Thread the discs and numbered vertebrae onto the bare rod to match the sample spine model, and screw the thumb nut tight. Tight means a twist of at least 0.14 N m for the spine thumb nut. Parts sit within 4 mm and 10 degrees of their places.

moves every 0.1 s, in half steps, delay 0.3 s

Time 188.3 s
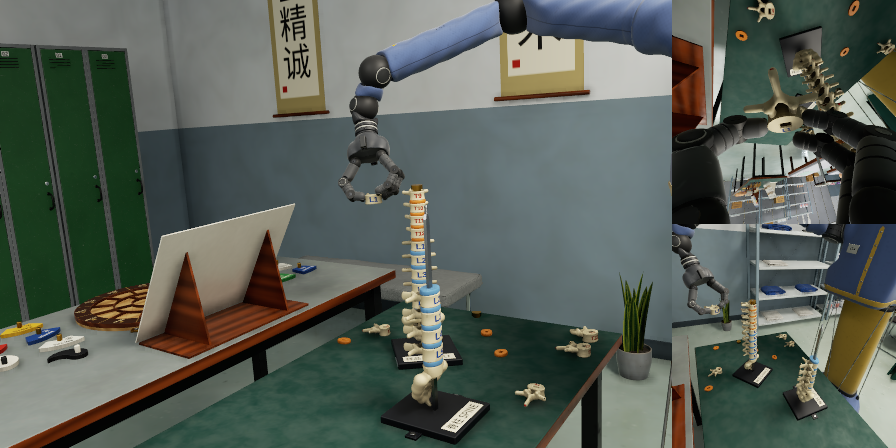C510 R520551627503585448597484480033t500470659i515530661m485522659e625436681

R512448396501468502500e454450445
R519458392501468502500
R525470390502468501500
R524478388502470501500
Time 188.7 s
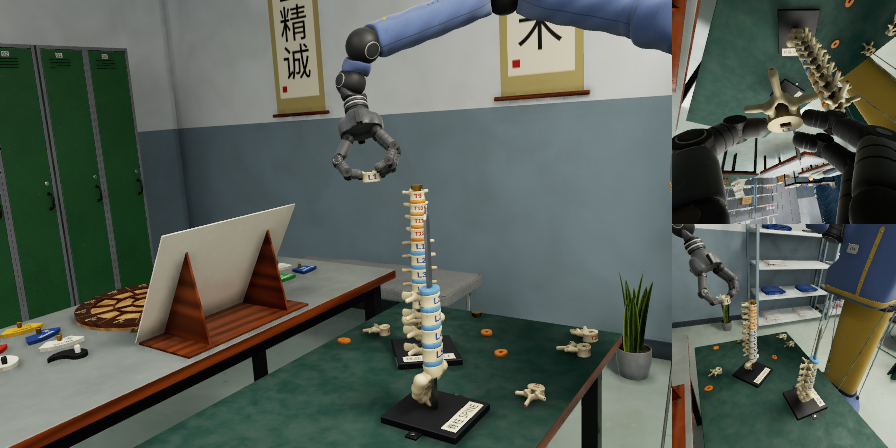C510 R520537609514585449599485502033t500470659i515530661m485522659e617425670

R526484387502470501500
R528490387502470501500
R527492385502472501500
R527498385502474501500
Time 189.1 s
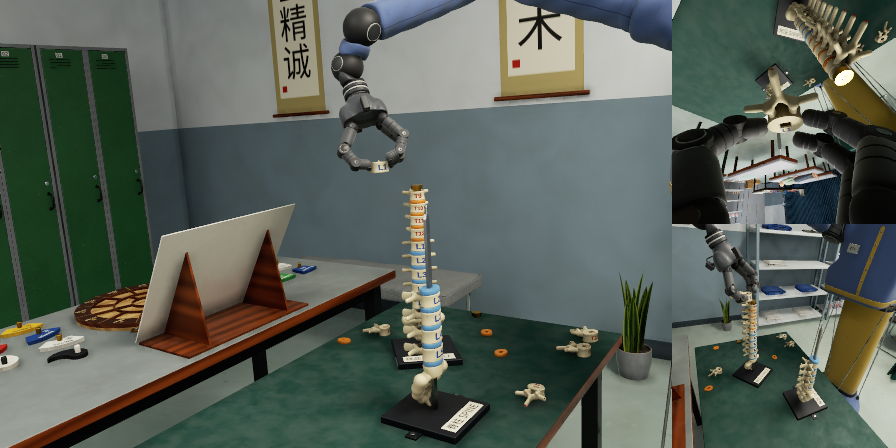C510 R525532586523586455596487524033t500470659i515530661m485522659e608417660

R528500387502474501500i500492497e452484433
R528504387502474501500
R525506385502474501500
R525510385500476500500
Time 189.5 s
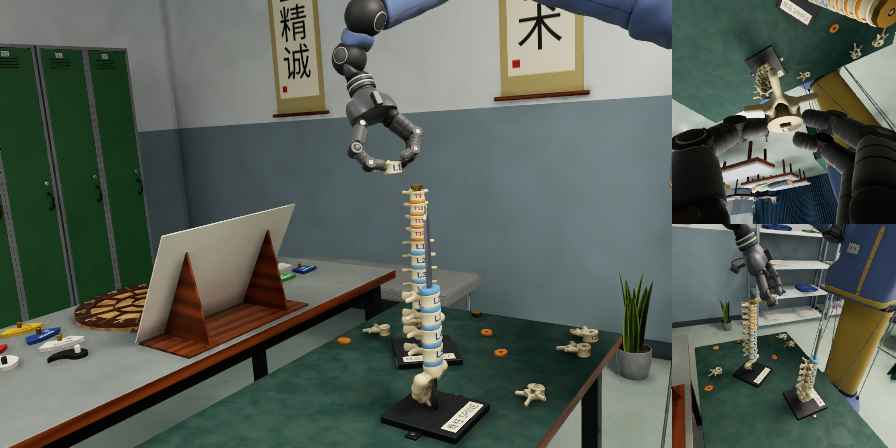C510 R531531563531588463589487543033t500470659i515530661m485522659e599413647

R523514390500480500500
R519518406500486500500
R516518422500492500500
R513518446
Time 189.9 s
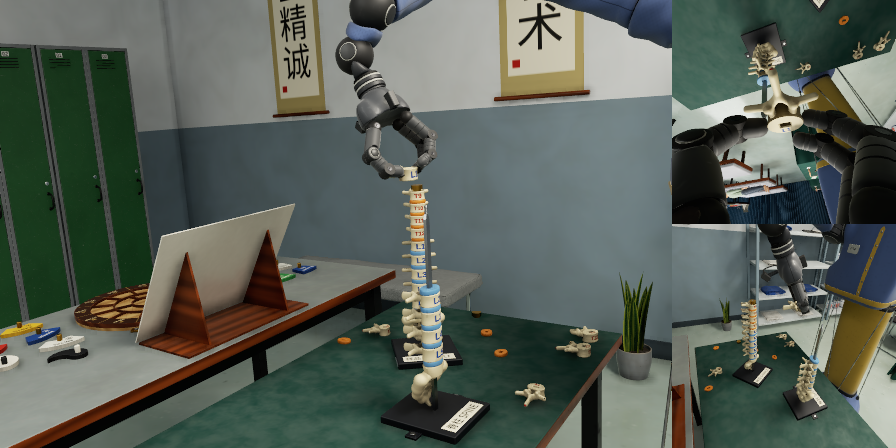C510 R537533540537588470580487558033t500470659i515529660m485522659e588412631

R508516464
R505512482
R503508491e494504495
hold
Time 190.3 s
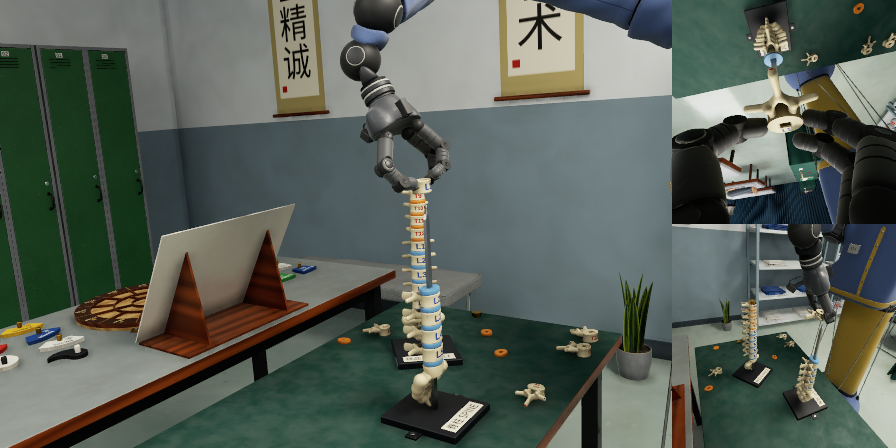C510 R540537526538588472577486562033t500470659i515529660m485522659e583416625

R501500496
hold
hold
hold
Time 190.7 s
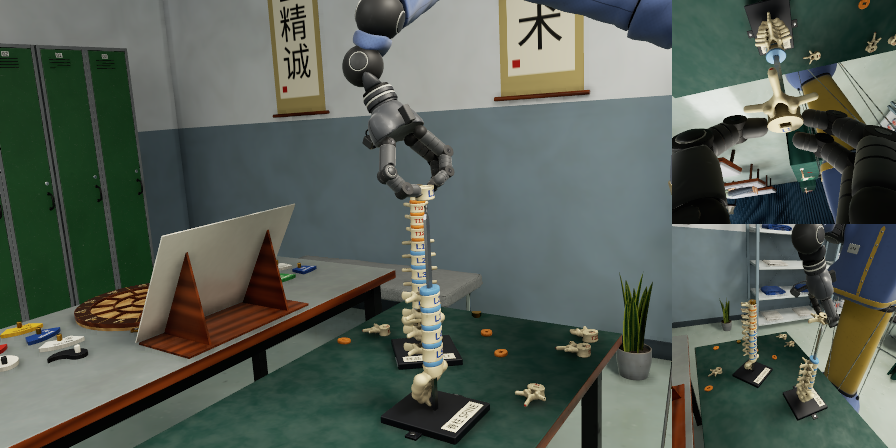C510 R540539525538588472577486562033t500470659i515529660m485522659e582416624

R503504497499500504500
R503508497500500506500
R504510499499500504500
R501510498
R501510498
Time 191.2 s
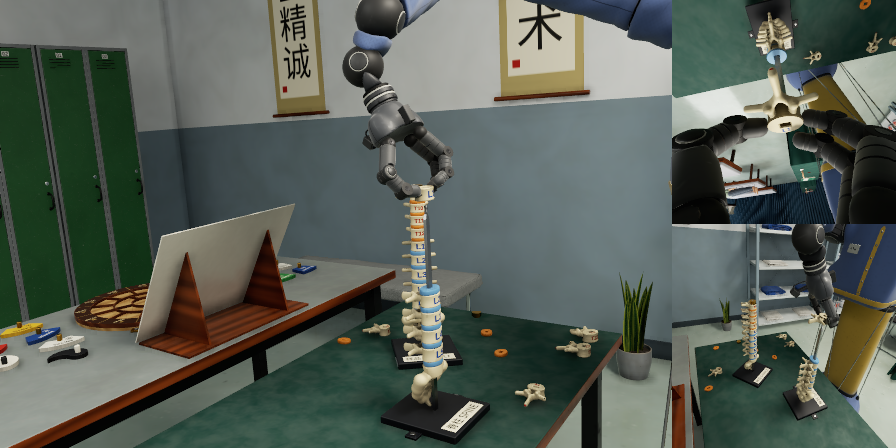C510 R540540525537589472577488562033t500470659i515529660m485522659e583417625

R501512496
R501514496
R501518498
R501522498
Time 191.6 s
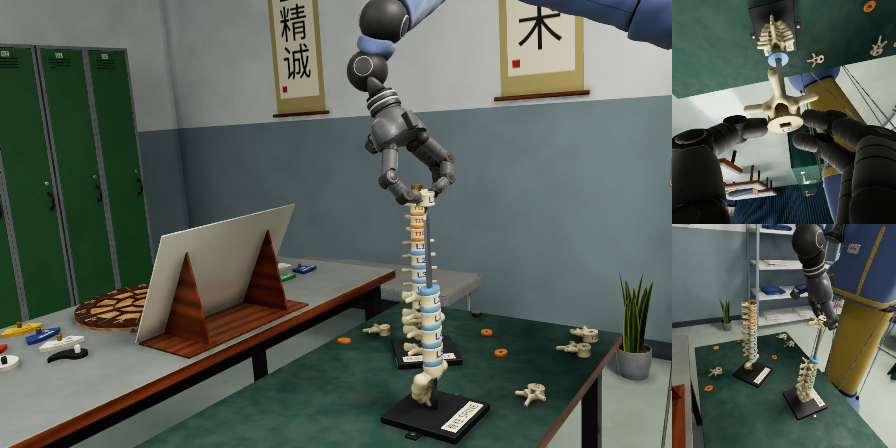C510 R540542525536589471577489562033t500470659i515529660m485522659e582418626

R501528498
R501536498
R501544498
R501556498
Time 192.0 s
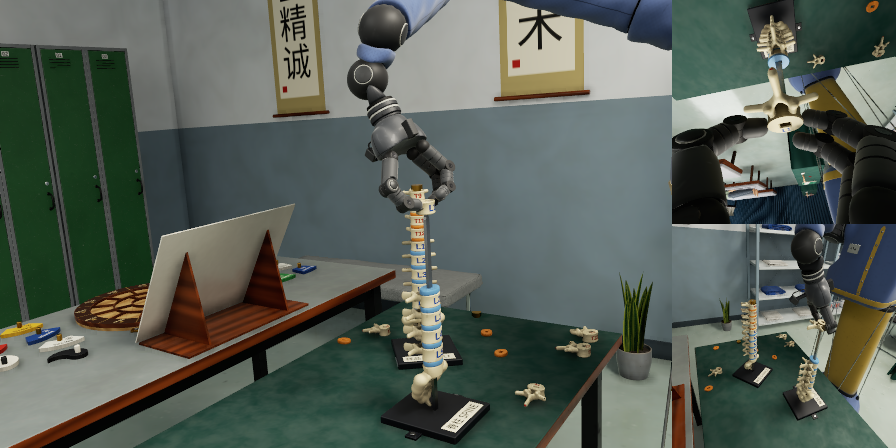C510 R540547525536589471577489562033t500470659i515529660m485522659e580421626

R499568498501500502500
R501582498
R501586498e476556489
R501578498e479548487
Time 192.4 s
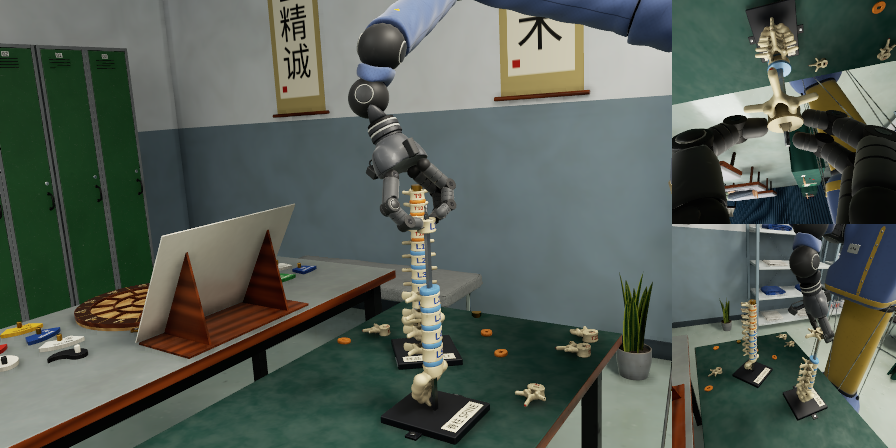C510 R540558525536589471577489562033t500470659i515529660m485522659e577429625

R499560496
R501542498
R501526498
R501514498
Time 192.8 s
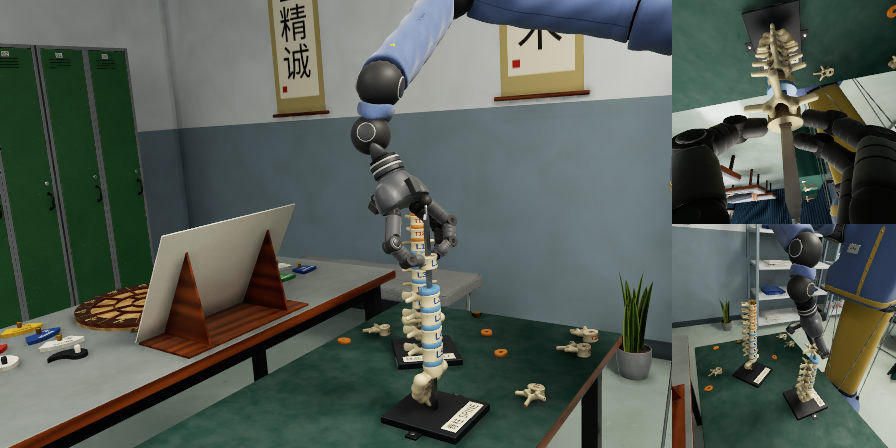C510 R540575525536589471577489563033t500470659i515529660m485522659e573439623

R499508498
hold
hold
hold
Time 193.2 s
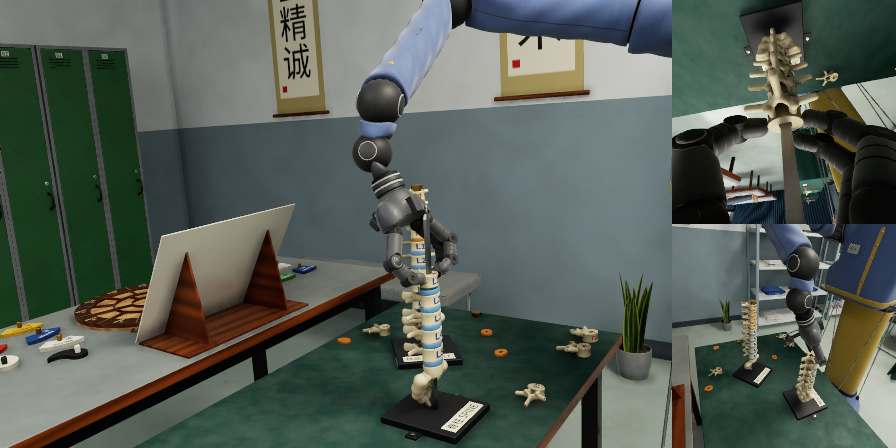C510 R540580525535589471577490563033t500471659i515530660m485522659e572442623

Rt500502500i500496499
R501500498t500500499i500499500
Rt500498500i500501500m500502500
R501496498t500497500i500503500m500503500
R499490498t500496500i500504500m500505500
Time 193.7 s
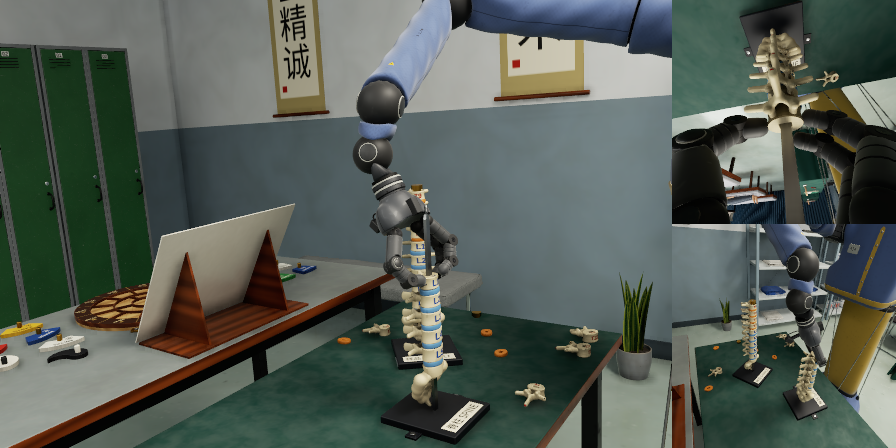C510 R540580525535589471577490562033t500470659i515530661m485522659e572442623

R498484501t500495500i500506503m500510501
R495472504i500503501
R492460509500502500500t500498500i500500499m500507501
R497452526502512499500
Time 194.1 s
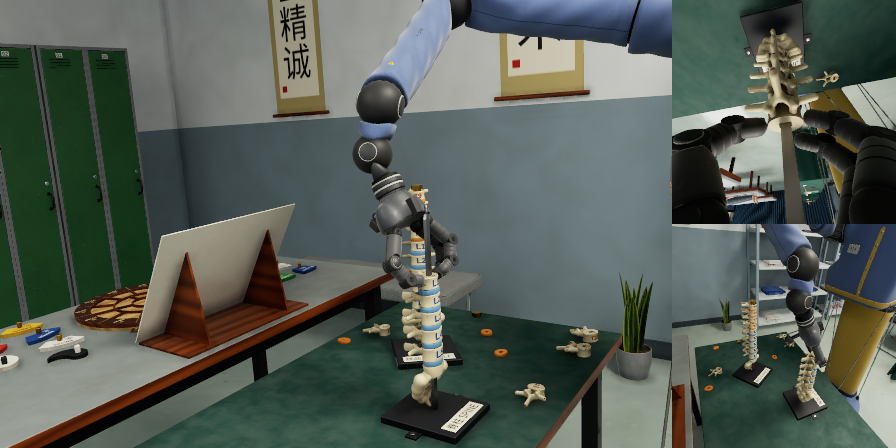C510 R540580525535589471577490562040t500467659i515533661m485526659e572441623

R510452547504522501500
R528460571505530503500
R544474583505532503500e569488602
R554492582507536502500e570500600
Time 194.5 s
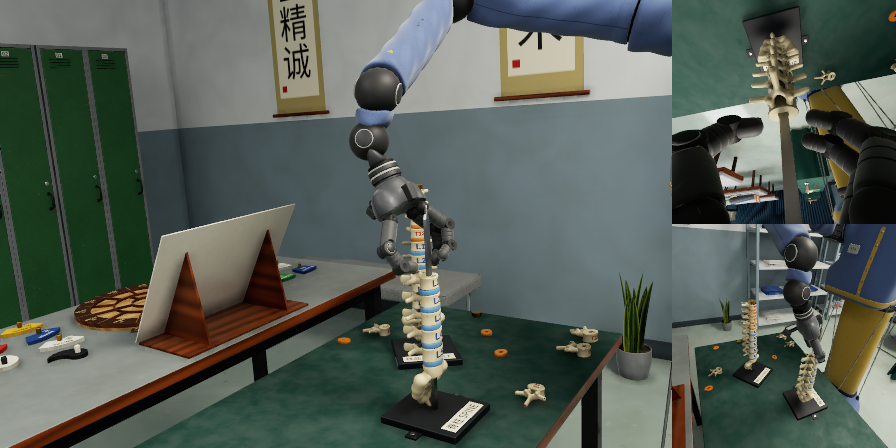C510 R539572529533589470581489558048t500464659i515534661m485533660e578436631

R556506573507536502500e569510594
R555520565507536502500e567520588
R554528559505536503500e567526582
R554536553505536503500
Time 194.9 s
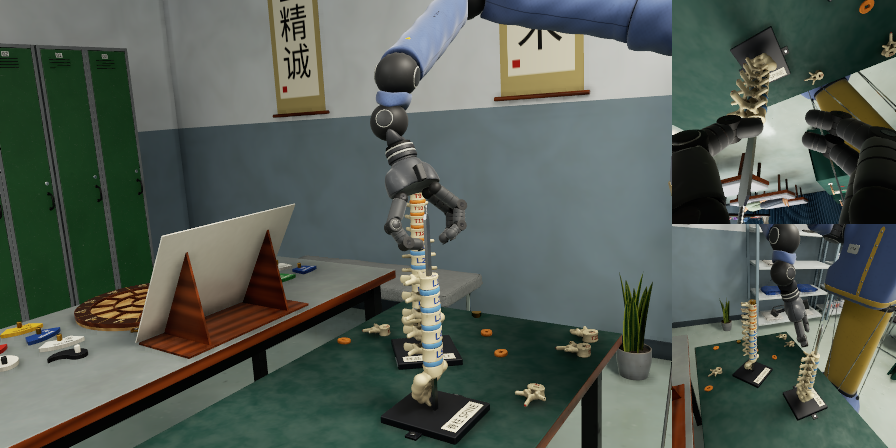C510 R548568546523592467593489536048t500464659i515534660m485534660e592435652

R555540548505536503500
R551546543505536503500
R548550540503538503500
R547554538501538504500e560550559
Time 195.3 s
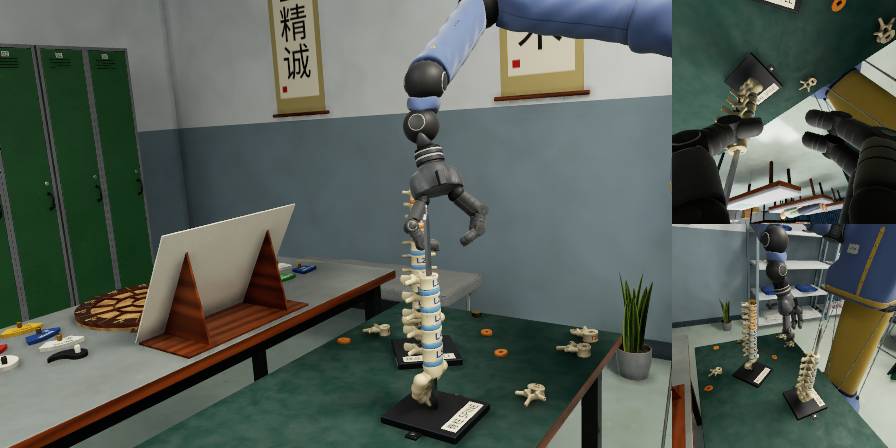C510 R558575559512593466599491510048t500464659i515534660m485534660e606441668

R545556538501538504500e561550556
R543556537499536502500e562554552
R541558540498536501500e575578559
R540558542498538501500e588594563
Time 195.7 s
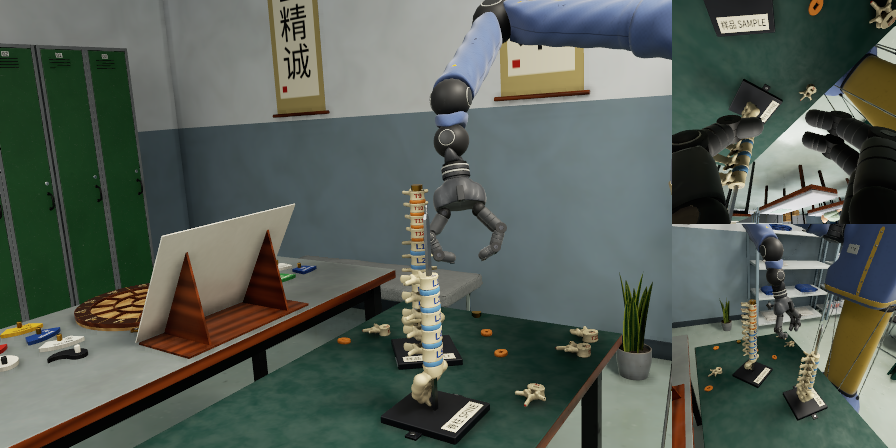C510 R568585568500594465598493482048t500464659i515534660m485534660e617451680

R539560545496538501500
R538560543496536501500
R536562543496536501500
R534570544494538500500
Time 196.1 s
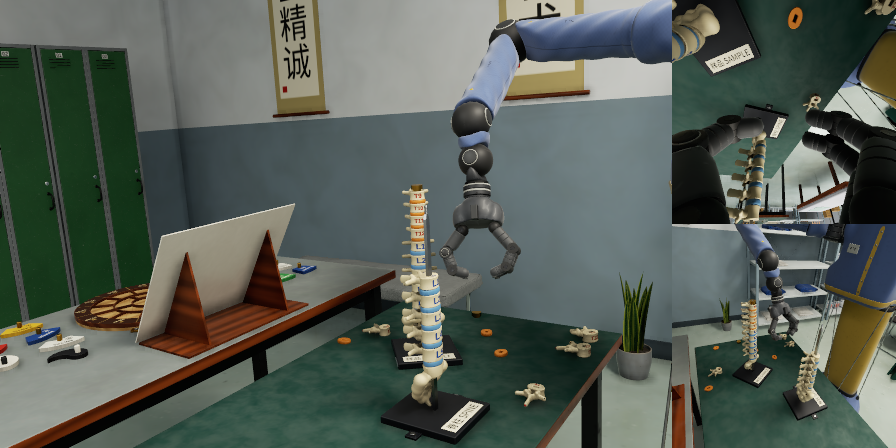C510 R575598577490593465590493457048t500464659i515534660m485534660e633468691

R532576544494538500500e583558531
R529582541494536500500
R525586534494536500500
R518582526496532499500
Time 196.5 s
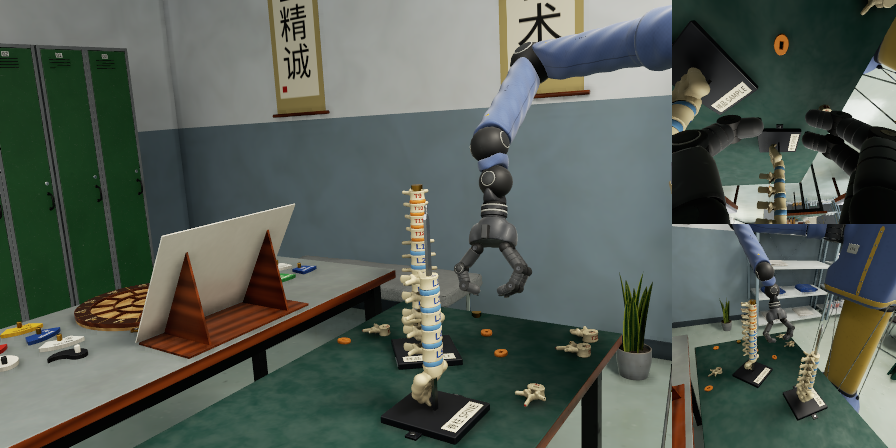C510 R582612587481592465575490435048t500464659i515534660m485534660e649480698

R513570515498524501500
R506552506498518501500e527548500
R504536501498512501500e532546501
R502522499e525534501
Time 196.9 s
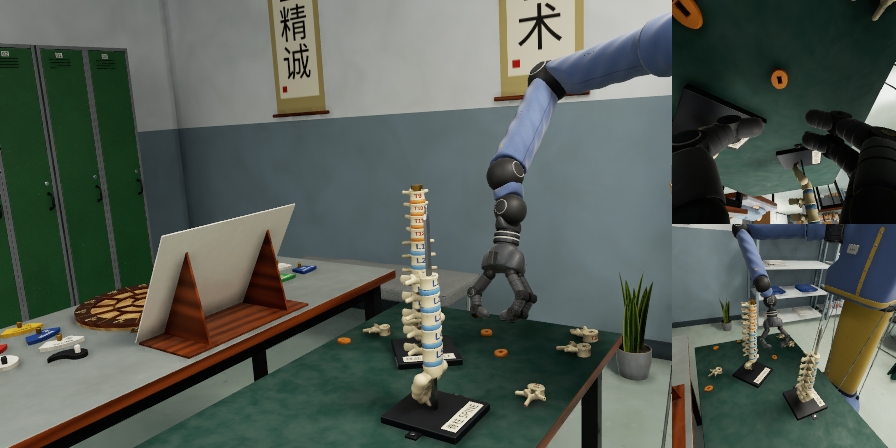C510 R586630594474591467557487419048t500464659i515534660m485534660e658493700

R501512498501504502500
hold
hold
hold
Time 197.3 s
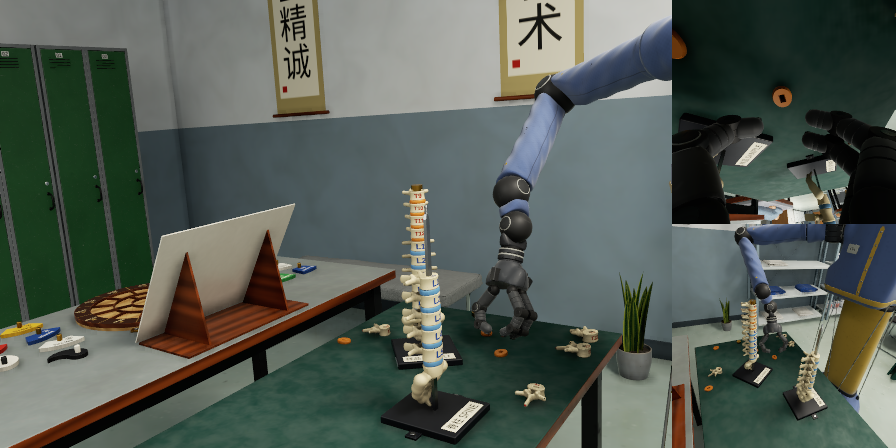C510 R587637594472590468551486415048t500464659i515534660m485534660e662500700

hold
R501506498t500508500i500492500m500495500
R501514498t500510500i500490500
R501530498t500509500i500495500m500495500
R501540498t500504500i500495500m500495500
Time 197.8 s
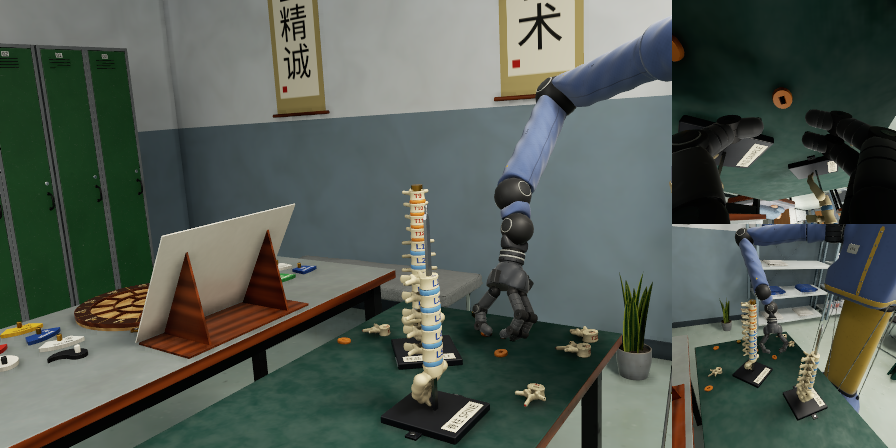C510 R587638594471590468551486415047t500464659i515534660m485534660e662501700

R502536499t500502500m500495500
R502522499t500498499i500498499m500499499
R500510500t500501499i500497499m500498499
R499504498t500499500i500499500m500499500
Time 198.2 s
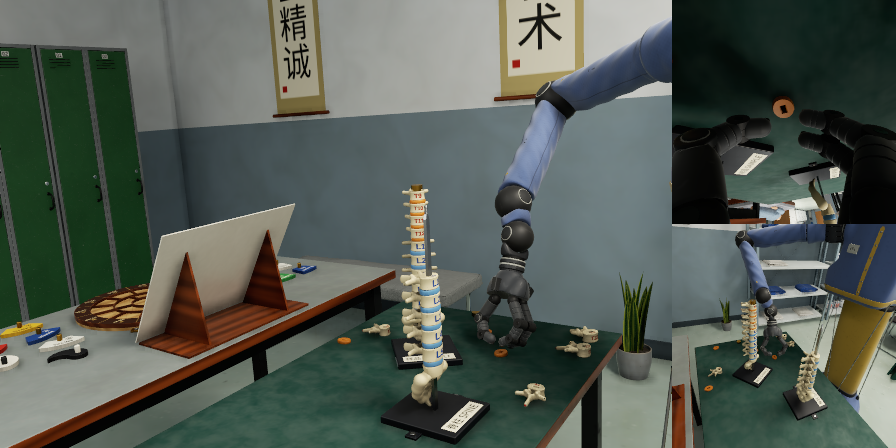C510 R587645594471590468551486415030t500474659i515526660m485527660e661505698

R501502498t500501500i500498500m500498500
Ri500501501m500499501e498496501
Rt500501500
Ri500502501
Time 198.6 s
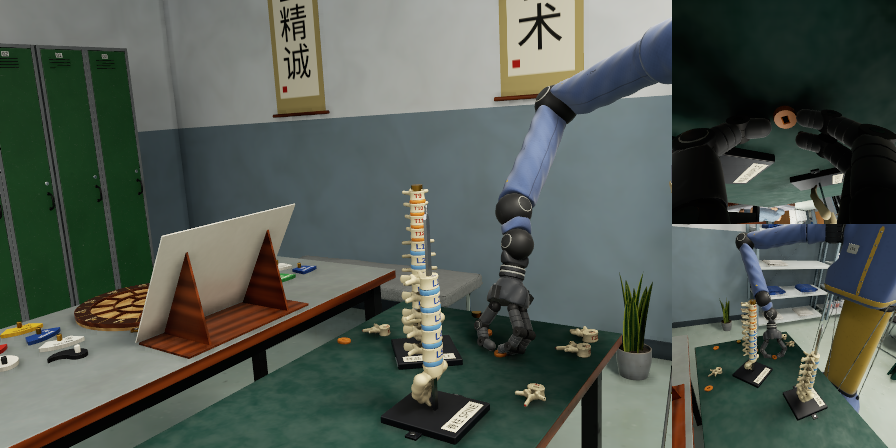C510 R587647594471590468551486415028t500474658i515523660m485525659e661506698

hold
Ri500502501
Rt500504500i500497501m500496500
R501500498t500505500i500496501m500495500
Rm500495500
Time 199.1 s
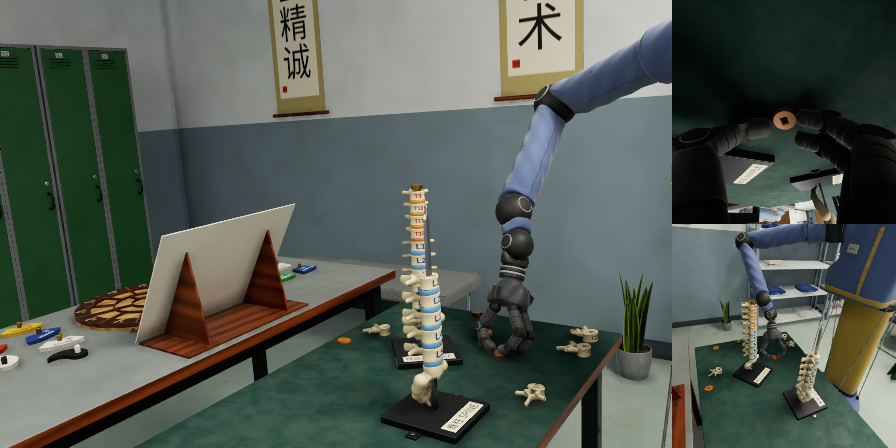C510 R587647594471590468551486415027t500474658i515523659m485524660e660506698

Rt500499500i500500501m500495500
Rm500495500
Rt500500499i500499500m500500499
Rt500503499i500497499m500499499
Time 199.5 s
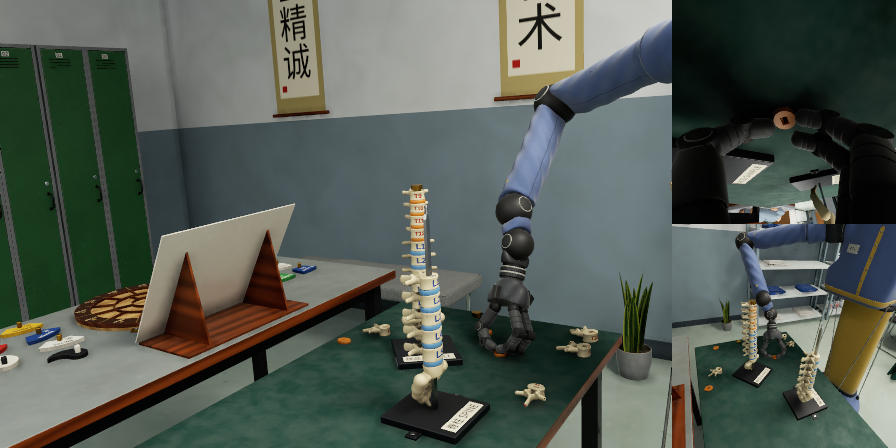C510 R587647594471590468551486415021t500477659i515522660m485519660e660506698

Rt500504499i500496499
hold
hold
hold
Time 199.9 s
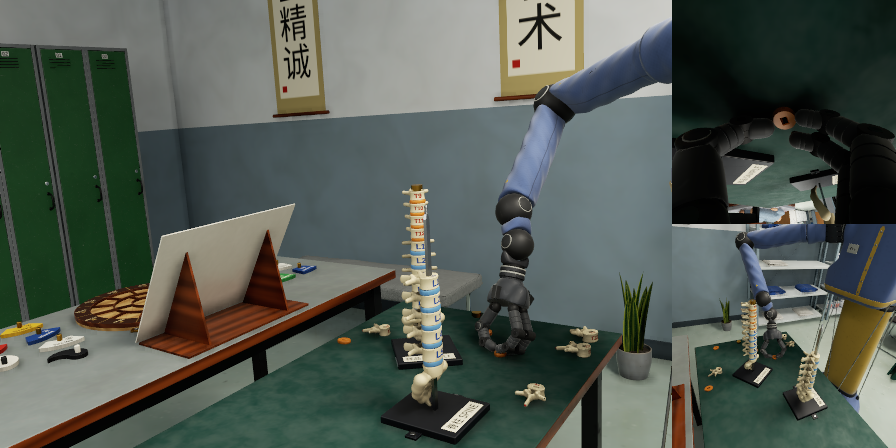C510 R587647594471590468550486415019t500478658i515522660m485517659e660506698

hold
R499498498
R499494498
R499488498
R501482498t500502499
R501470498i500497499
R499458496
R492440488
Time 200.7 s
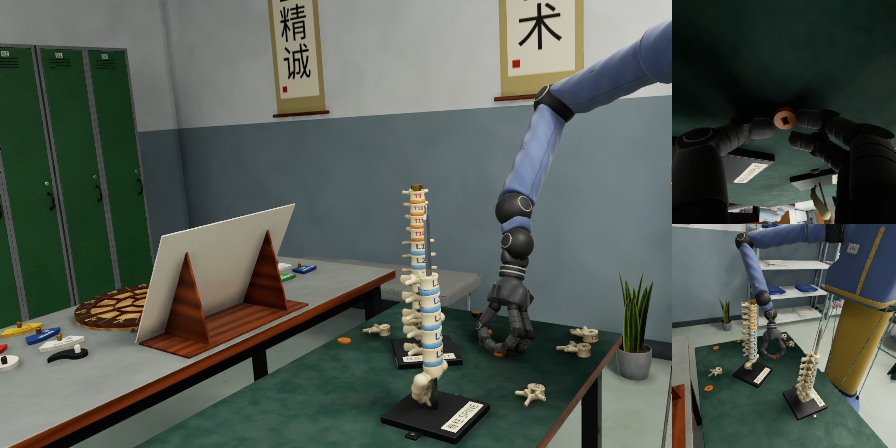C510 R587646594471590468551486415019t500478659i515522660m485517659e661505698

R487424479e489458505
R478412469499500498500
R471406461
R467404454499498496500i500496499
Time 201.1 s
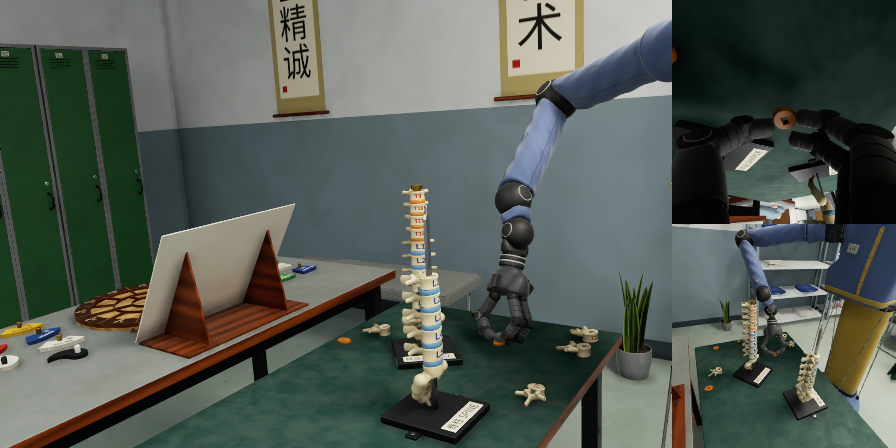C510 R586636593471590468550486415019t500478659i515522660m485517659e661499700

R466402452e446446489
R464404452t500503499m500499500e441442485
R464404450499498498500e442444482
R466404450i500495498e447444485
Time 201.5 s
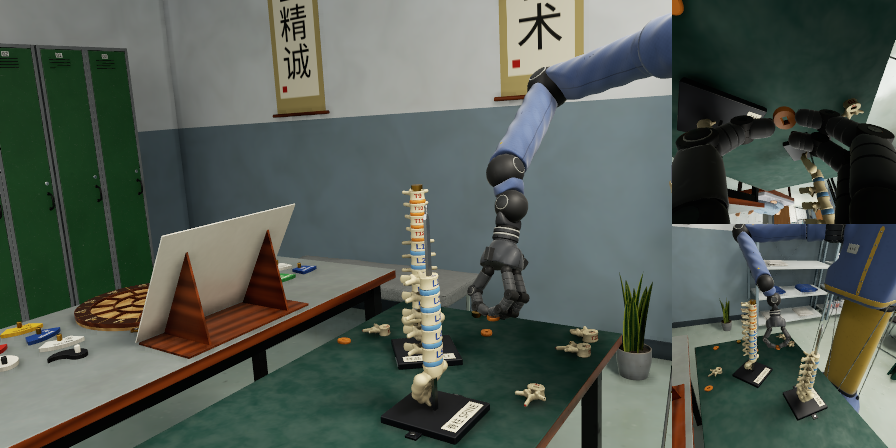C510 R580617585472590467551485415019t500478659i515522660m485517659e652489698

R467402454e451440484
R469400455499498498500m500499500e452436481
R469400455e453432477
R472400456e459430477
